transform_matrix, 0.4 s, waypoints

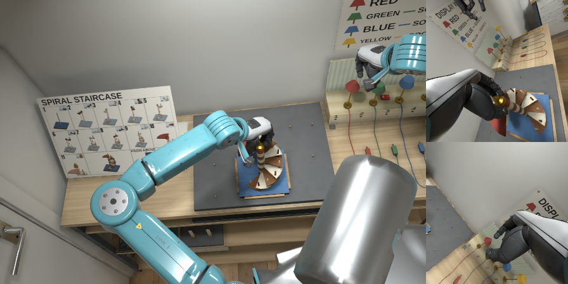R 500 -213 1142, 0 0 -100, 100 0 0, 16, tips 15 25 124, 15 69 125, 7 44 74. L 480 71 1007, -1 1 -100, -51 86 1, 25, tips 14 -25 125, 24 -65 126, 7 -65 125. Base. Camera -28 191 1953, 51 0 -86, -24 -96 -14
right matrix: 0.004 1.000 0.001 0.500 1.000 -0.004 0.003 -0.213 0.003 0.001 -1.000 1.142; gripper: 0.016; thumb: 0.015 0.025 0.124; index: 0.015 0.069 0.125; middle: 0.007 0.044 0.074
left matrix: -0.858 -0.514 -0.006 0.480 -0.514 0.858 0.013 0.071 -0.001 0.015 -1.000 1.007; gripper: 0.025; thumb: 0.014 -0.025 0.125; index: 0.024 -0.065 0.126; middle: 0.007 -0.065 0.125
base: 0.000 0.000 0.000

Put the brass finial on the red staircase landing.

right matrix: 0.004 1.000 0.001 0.500 1.000 -0.004 0.002 -0.212 0.002 0.001 -1.000 1.142; thumb: 0.016 0.025 0.124; index: 0.015 0.068 0.125; middle: 0.007 0.043 0.074
left matrix: -0.336 -0.942 -0.008 0.479 -0.942 0.336 0.004 0.069 -0.001 0.009 -1.000 1.008; gripper: 0.024; thumb: 0.014 -0.026 0.124; index: 0.024 -0.065 0.125; middle: 0.007 -0.063 0.125
